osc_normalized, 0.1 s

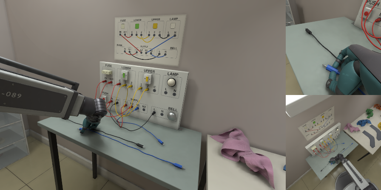R 478 189 776, -39 24 -89, 64 76 -8, 0, tips 18 36 104, 20 59 103, 7 32 75, -8 28 69, -16 30 59. Base. Camera 239 -446 1191, 70 65 -29, 70 -71 8

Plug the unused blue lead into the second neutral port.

[0.004, -0.002, 0.029, 0.000, 0.000, 0.000, 1.00, 0.000, 0.000, 0.000, 0.000, 0.000, 0.000, 0.000, 0.000, -0.008, -0.001, 0.000, -0.009, 0.000, 0.000, 0.000, 0.000, 0.000, 0.000]
